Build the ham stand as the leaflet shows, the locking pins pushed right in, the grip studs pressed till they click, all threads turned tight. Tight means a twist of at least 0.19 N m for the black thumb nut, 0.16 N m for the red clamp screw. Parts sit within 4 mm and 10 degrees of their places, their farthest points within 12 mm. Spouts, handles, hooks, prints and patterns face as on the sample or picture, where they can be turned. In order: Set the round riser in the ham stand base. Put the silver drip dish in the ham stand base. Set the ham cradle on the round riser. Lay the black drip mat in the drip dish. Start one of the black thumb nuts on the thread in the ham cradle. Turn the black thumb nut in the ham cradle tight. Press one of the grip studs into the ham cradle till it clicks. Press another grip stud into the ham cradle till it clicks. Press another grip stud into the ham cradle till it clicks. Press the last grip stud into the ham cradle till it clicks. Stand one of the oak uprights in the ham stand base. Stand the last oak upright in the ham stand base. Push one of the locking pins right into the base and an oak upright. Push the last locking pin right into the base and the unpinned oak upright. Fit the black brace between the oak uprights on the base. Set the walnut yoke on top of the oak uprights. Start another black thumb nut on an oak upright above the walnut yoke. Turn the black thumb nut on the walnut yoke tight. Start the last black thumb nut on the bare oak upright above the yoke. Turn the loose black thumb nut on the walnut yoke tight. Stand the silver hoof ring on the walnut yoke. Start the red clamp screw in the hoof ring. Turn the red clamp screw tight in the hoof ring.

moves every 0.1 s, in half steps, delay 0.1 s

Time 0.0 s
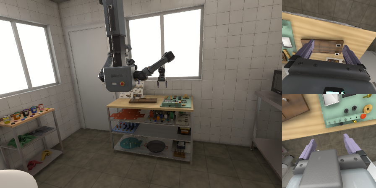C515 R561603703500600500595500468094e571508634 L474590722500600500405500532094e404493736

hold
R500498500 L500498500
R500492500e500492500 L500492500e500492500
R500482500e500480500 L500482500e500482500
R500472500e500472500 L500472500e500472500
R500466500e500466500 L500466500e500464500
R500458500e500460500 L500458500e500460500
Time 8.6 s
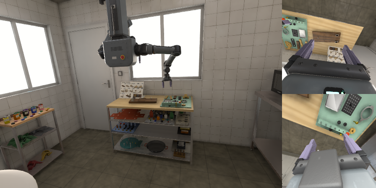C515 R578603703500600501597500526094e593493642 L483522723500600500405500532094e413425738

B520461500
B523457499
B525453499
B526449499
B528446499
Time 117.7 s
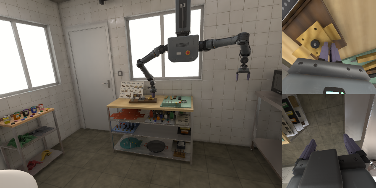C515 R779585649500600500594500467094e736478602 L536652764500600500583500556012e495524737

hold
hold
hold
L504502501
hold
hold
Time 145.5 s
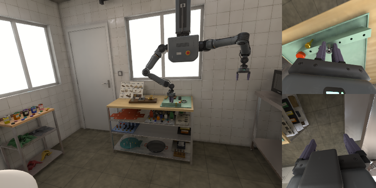C515 R779585648500600500594500467094e736478602 L588653696501600500434501575022e511551706

hold
hold
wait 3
L500480500
L497462503500502500500
L486458513500510500500
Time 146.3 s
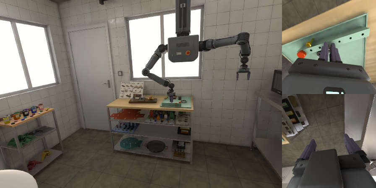C515 R779585648500600500594500467094e736478602 L588650696501600499434501575012e511551707

L470464525500520500500
L447470544500536500500
L424474560500550500500
L413476570500558500500
L408476572500562500500
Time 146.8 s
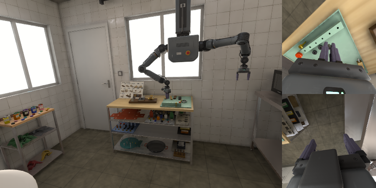C515 R779585648500600500594500467094e736478602 L575641708501600500461500592012e500540714

L407476574500564500500
L407476574500562500500
L409476575500562500500
L409476575500562500500
L407476574500562500500
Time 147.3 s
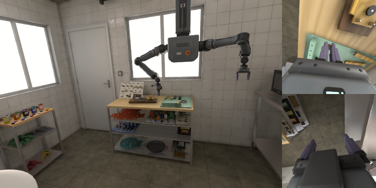C515 R779585648500600500594500467094e736478602 L550634728501600500520500598012e489516731

L407478574500562500500
L409486575500562500500
L414496572500560500500
L429514557500550500500
L447530544502536501500
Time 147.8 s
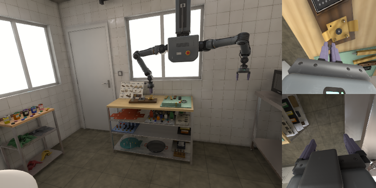C515 R779585648500600500594500467094e736478602 L525631748500600499571500571012e486496738

L465550530502526501500
L476564520500518500500
L487560509500510500500
L497544503
L500524500
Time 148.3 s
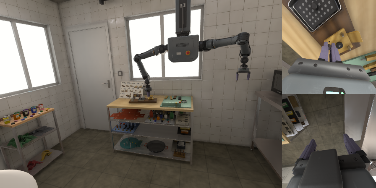C515 R779585648500600500594500467094e736478602 L517645754501600499583500556012e488506736

hold
hold
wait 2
L500504500
L500508500
L502510501
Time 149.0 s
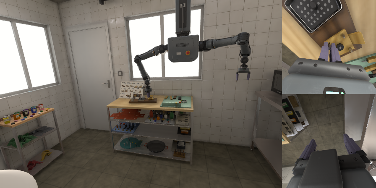C515 R779585648500600500594500467094e736478602 L517647754500600500582500557012e488510736

L502510501
L500512500
L498512499
L500510500
L500510500
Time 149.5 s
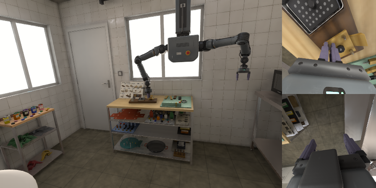C515 R779585648500600500594500467094e736478602 L518650754500600500582500557012e489513735

L500512500
L500508500
L500500500
hold
hold
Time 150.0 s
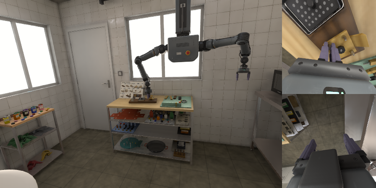C515 R779585648500600500594500467094e736478602 L518651754500600500583500556012e490514735

hold
hold
hold
L500500500500500500511
hold
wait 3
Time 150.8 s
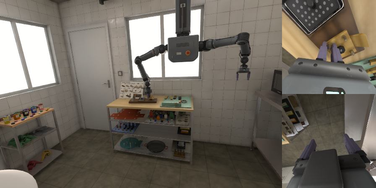C515 R779585648500600500594500467094e736478602 L518651754500600500582500557023e490514735

hold
L500494500
L500482500
L498472499
L500472500
L500480500
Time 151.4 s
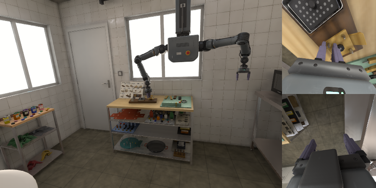C515 R779585648500600500594500467094e736478602 L518648754500600500582500557023e489510735

hold
L500498500
L502500501500500500478
hold
hold
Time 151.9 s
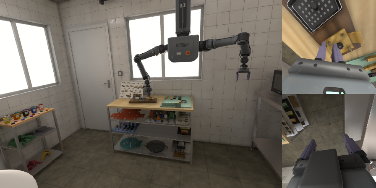C515 R779585648500600500594500467094e736478602 L518645754500600500582500557023e488508736

hold
hold
hold
L500502500
L501508498
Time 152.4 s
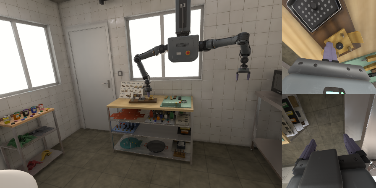C515 R779585648500600500594500467094e736478602 L518645754500600500582500557000e488508736

L502516494
L502520492498500499500
L503526488
L503526490
L503526490
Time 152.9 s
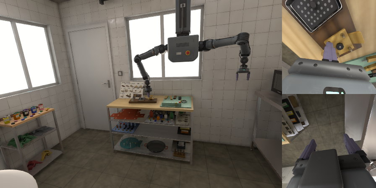C515 R779586649500600500594500467094e736478602 L518646754500600500583500556000e488509736

hold
hold
L503502490
L505480491
L511452499502504499500
L522438512509510498540
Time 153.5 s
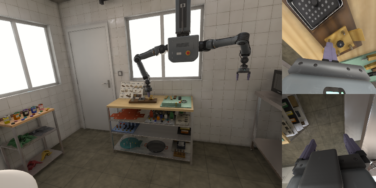C515 R779585648500600500594500467094e736478602 L519643752501600499583500556000e488507736

L554460521518524495540
L591488533529538491540
L613508541538548492540
L620518545541552494531
L624528546544550497500
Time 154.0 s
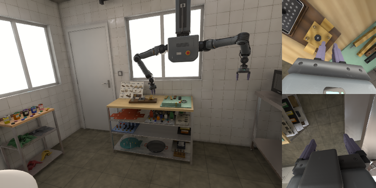C515 R779585648500600500594500467094e736478602 L540637761510597522595485525032e487505736

L624534546548548500500
L620538545548546505500
L617538544547544509500
L611538542547540511500
L599538539542534512500
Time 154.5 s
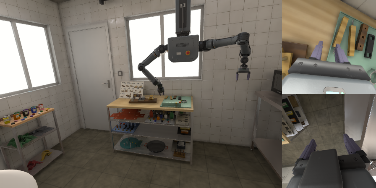C515 R779585648500600500594500467094e736478602 L572647773523581554596489476042e499534728

L570534533531522508500
L540526527517512505500
L515514514
L505504503
hold
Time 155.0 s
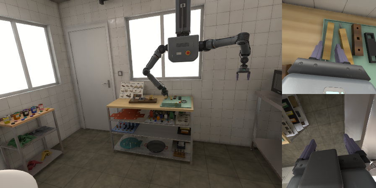C515 R779585648500600500594500467094e736478602 L586653780527571565592500461042e513550726

L500500500
L499502502
L500510506501500498500
L503518513
L506524522
L509528527
L510524523
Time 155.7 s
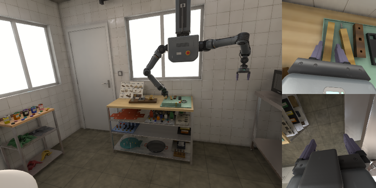C515 R779585648500600500594500467094e736478602 L586657783528571565592500461042e516552726

L507518514
L504508509
L501502502
hold
L499502498500500500460
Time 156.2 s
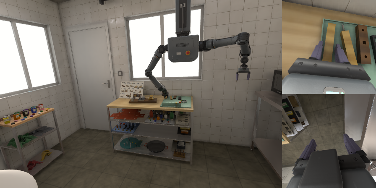C515 R779585648500600500594500467094e736478602 L588661787528571565592499461042e520555728

hold
L500500500
hold
hold
hold
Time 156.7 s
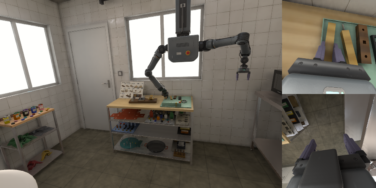C515 R779585648500600500594500467094e736478602 L588661786528571565592499461027e520555728

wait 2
L500478500
L494458500499496498500
L469454500493484486500
L445458497490470475500
L422462498485458465500
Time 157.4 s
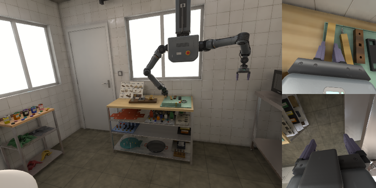C515 R779585648500600500594500467094e736478602 L585654786527571565594494466027e514550728

L409464498482450458500
L401464498483446454500
L402464496483444454500
L401464498481444454500
L401466498484444452500
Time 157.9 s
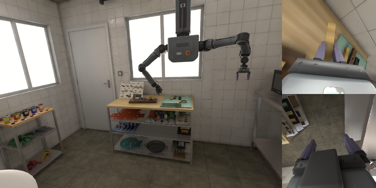C515 R779585648500600500594500467094e736478602 L561644785525571566589456514027e498536723

L401466498484444452500
L404468497484444452500e468434512
L401470500484446452500
L399474498484444452500
L402478496486444453500
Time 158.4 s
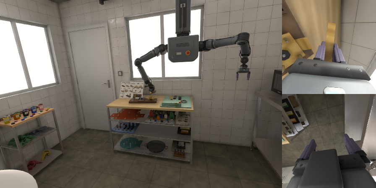C515 R779585648500600500594500467094e736478602 L534635785522571567542431559027e488517725

L404482497486444453500
L402484496486444453500
L401484498486444453500
L402486496486444451500
L401486498488444451500
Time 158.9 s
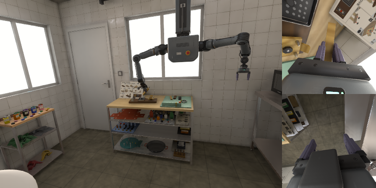C515 R779585648500600500594500467094e736478602 L506629784519571568474437573027e485506727

L402486496488444451500
L402484496488444451500
L399484498488444451500
L401486498490444454500
L412488497491448456500
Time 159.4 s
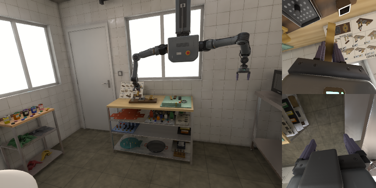C515 R779585648500600500594500467094e736478602 L479625783516571569418470550027e484503726

L424494496492456461500
L449508497495470474500
L473516499497482487500
L490514499
L496504501501498498500
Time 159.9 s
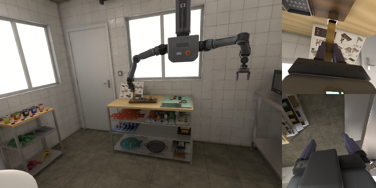C515 R779585648500600500594500467094e736478602 L462626782514571569402500519027e484509720

hold
hold
hold
L502502501499500502500
L504506501
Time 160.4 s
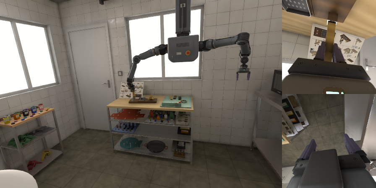C515 R779585648500600500594500467094e736478602 L462626782513571570402500518027e485510720

L504508501
L502510501
L500510500
L500512500
L501512498
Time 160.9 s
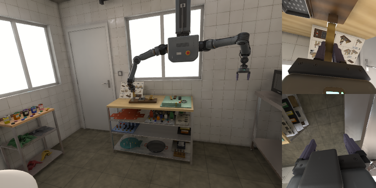C515 R779585648500600500594500467094e736478602 L462629782513571569402500518027e485512719

L500512500
L500512500
L500510500
L500510500
L500512500
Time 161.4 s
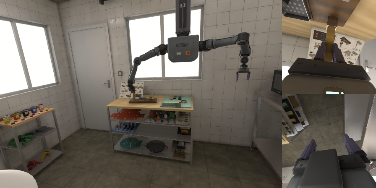C515 R779585648500600500594500467094e736478602 L462632782513571569402500518027e486515717

L500512500
L501510498
L501510498
L500512500
L500512500
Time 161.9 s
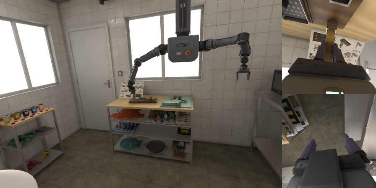C515 R779585648500600500594500467094e736478602 L462635782513571570402500518027e488519716

L500510500
L500510500
L500510500
hold
L502500499
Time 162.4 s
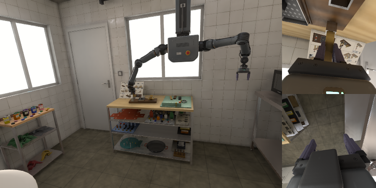C515 R779585648500600500594500467094e736478602 L462637782513570570402500519027e489522716

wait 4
L500500500
L500500500500500500510
hold
hold
hold
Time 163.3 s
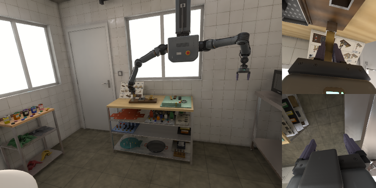C515 R779585648500600500594500467094e736478602 L462637782513571569402500518027e489521716

hold
hold
hold
hold
L497486487
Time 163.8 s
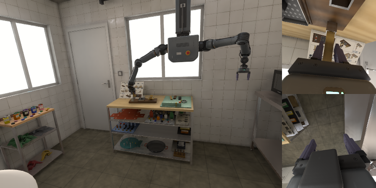C515 R779585648500600500594500467094e736478602 L462637782513571569402500518037e489521716

L495472472
L492458462
L496450462
L516444478496500501500
L543446495491500502504e491412580
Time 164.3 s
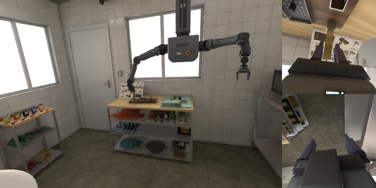C515 R779585648500600500594500467094e736478602 L461628775512571569402500518037e484511716

L576464510485500500500e506420601
L597486508481500501500
L606504506479500502500
L605516503477498502500
L606522506477498502500
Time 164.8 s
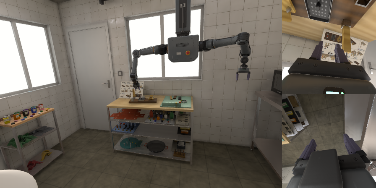C515 R779585648500600500594500467094e736478602 L482621775511581558402500518041e486491738

L608526506477500502500
L606528508479500502500
L604528507479500502500
L606526506477500502500
L606526506476498504500e494566461
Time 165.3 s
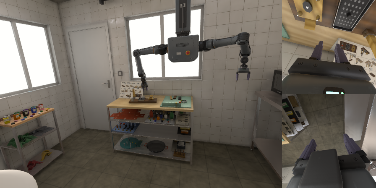C515 R779585648500600500594500467094e736478602 L511628777508591541401501516041e486491740

L604526505476498504500
L606526506477500502500
L605526503477500502500
L605526503476498504500
L607526504476498504500
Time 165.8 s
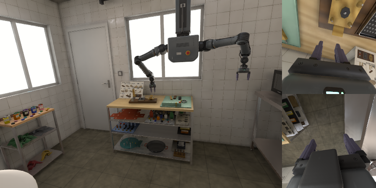C515 R779585648500600500594500467094e736478602 L540635779505598521401502515041e489517730

L605526503478500504500
L605526503478500504500
L605524503476498504500
L606524506476498504500
L604524505478500504500
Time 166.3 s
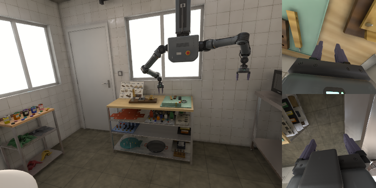C515 R779585648500600500594500467094e736478602 L569642781501600500401501513041e513546737

L605524503478500504500e621536560
L603524503478498504500e618516569
L595522507481498503500e614506562
L579522505482500504500
L552526498489500503500
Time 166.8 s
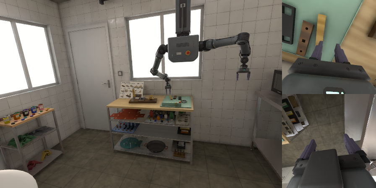C515 R779585649500600500594500467094e736478602 L597648782498598480401500512041e545555753

L526526495496500501500
L505518495
hold
hold
hold
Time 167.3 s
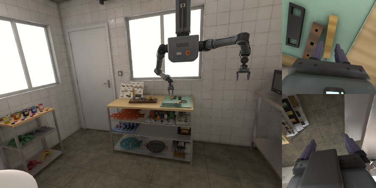C515 R779585648500600500594500467094e736478602 L605653782497597475401500512041e556555756

L497510497
L498522493
L499534489498498499500
L501538490
L500532492500500500500
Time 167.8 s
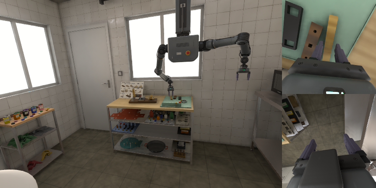C515 R779585648500600500594500467094e736478602 L604658780497597474401500511041e557556755

L498524493
L499514498
L500504500
hold
L500498500500500500460
